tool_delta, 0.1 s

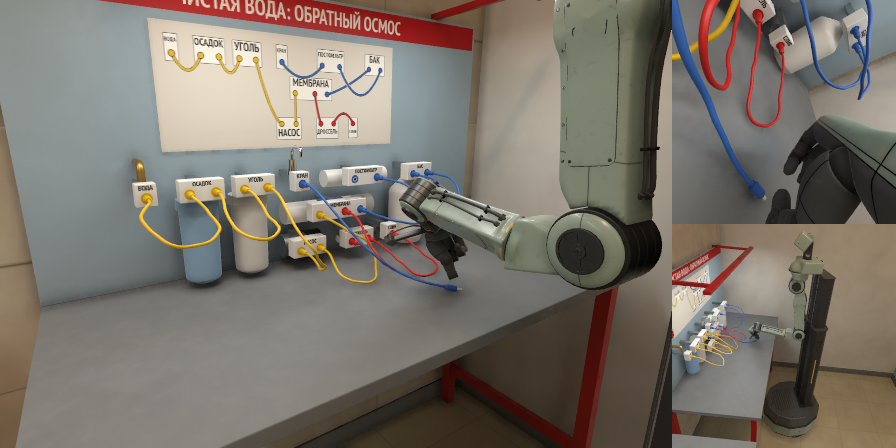R 283 347 906, 46 89 -1, 21 -9 97, 11, tips 22 35 128, 23 78 131, 8 53 89, -14 48 80. Base. Camera 396, 0 24 97, 100 1 0

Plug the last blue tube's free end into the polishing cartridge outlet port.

R501500501501501501499t500500500i500500500m500500500r500500500
